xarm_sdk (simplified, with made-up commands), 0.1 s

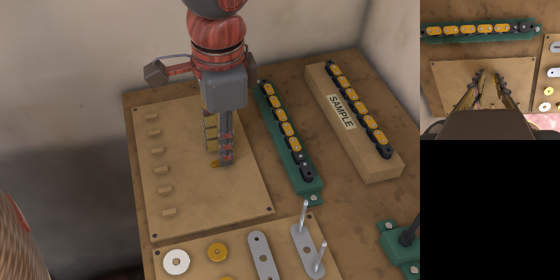R 493 -89 788, 0 0 -100, -43 -90 1, 23. Base. Camera 249 -407 1281, 37 53 -76, 78 -62 -6
arm.set_servo_cartesian([493.5, -88.7, 788.1, 179.7, 0.1, -25.7])
arm.set_gripper_position(148)
base.move(0.0, 0.0, 0.0)

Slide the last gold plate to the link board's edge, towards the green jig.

arm.set_servo_cartesian([501.3, -92.0, 785.6, 179.9, -0.2, -25.6])
arm.set_gripper_position(149)
